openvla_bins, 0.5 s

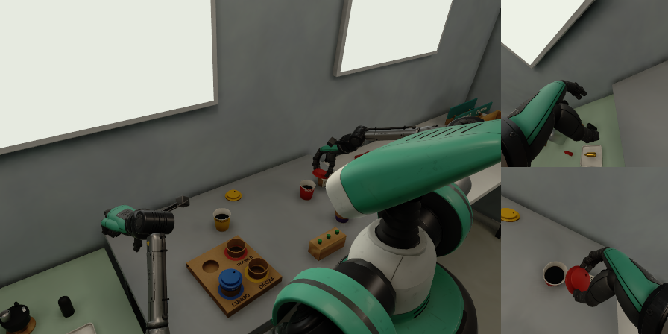R 280 13 1358, -17 87 46, -46 -49 74, 47, tips 15 15 124, 24 77 125, 6 76 126, -10 42 56, -22 42 51. L -324 175 895, -30 67 68, 72 62 -30, 80, tips 15 1 124, 24 -94 125, 7 -94 125, -10 -40 66, -22 -39 59. Base. Camera 852, 3 -84 -54

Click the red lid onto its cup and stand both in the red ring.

122 132 128 128 128 128 85 128 128 128 128 128 128 128 128 128 128 128 128 128 128 128 128 128 128 128 128 128 212 128 128 128 128 128 128 128 128 128 128 128 128 128 128 128 128 128 128
